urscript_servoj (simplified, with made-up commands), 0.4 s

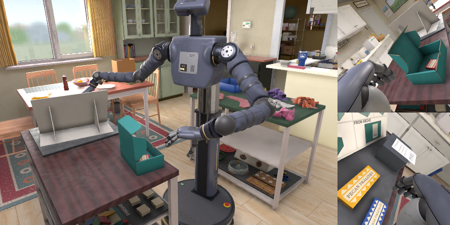R joints -16 51 52 60 67 -65 -44, 301 -766 925, 0 0 -100, 96 -27 0, 79, tips 15 0 125, 21 94 126, 4 94 125, -13 95 122, -27 94 107. L joints 29 46 -22 81 109 -72 -73, 539 251 999, 11 -41 -91, -24 87 -42, 71, tips 15 -4 125, 21 -90 126, 4 -90 125, -12 -91 121, -27 -91 108. Torso joints 809. Base. Camera 1231 771 1468, -72 -60 -34, -63 78 -2
right: servoj([-0.2746, 0.8843, 0.9043, 1.0477, 1.1774, -1.1376, -0.7735])
right: rq_move(44)
right: set_thumb([0.015, 0.000, 0.125])
right: set_index([0.021, 0.094, 0.126])
right: set_middle([0.004, 0.094, 0.125])
right: set_ring([-0.013, 0.095, 0.122])
right: set_little([-0.027, 0.094, 0.107])
left: servoj([0.5015, 0.8011, -0.3922, 1.4086, 1.8951, -1.2645, -1.2740])
left: rq_move(66)
left: set_thumb([0.015, -0.004, 0.125])
left: set_index([0.021, -0.090, 0.126])
left: set_middle([0.004, -0.090, 0.125])
left: set_ring([-0.012, -0.091, 0.121])
left: set_little([-0.027, -0.091, 0.108])
set_torso([0.809])
set_base([0.000, 0.000, 0.0000])

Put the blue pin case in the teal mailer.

right: servoj([-0.1879, 0.8448, 0.8354, 0.8907, 1.1874, -1.0425, -0.9128])
right: rq_move(10)
right: set_thumb([0.015, -0.007, 0.124])
right: set_index([0.021, 0.100, 0.126])
right: set_middle([0.004, 0.100, 0.125])
right: set_ring([-0.013, 0.101, 0.122])
right: set_little([-0.028, 0.101, 0.104])
left: set_thumb([0.015, -0.003, 0.125])
left: set_index([0.021, -0.089, 0.126])
left: set_ring([-0.012, -0.090, 0.121])
left: set_little([-0.028, -0.092, 0.108])
set_base([0.000, 0.000, 0.0002])
